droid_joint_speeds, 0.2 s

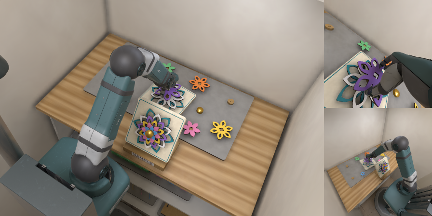R joints -1 34 113 -4 7, 622 31 95, 1 7 -100, 100 -7 1, 49, tips 15 4 124, 15 89 125, 7 45 63. Torso joints 690. Base. Camera -218 -365 1209, 53 26 -81, 52 -85 7

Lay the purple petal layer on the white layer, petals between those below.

[0.00, 0.11, -0.03, -0.08, 0.00, 0.65, 0.000, 0.000, 0.000, 0.000, 0.000, 0.000, 0.000, 0.000, 0.000, 0.000, 0.000, 0.000, 0.00]
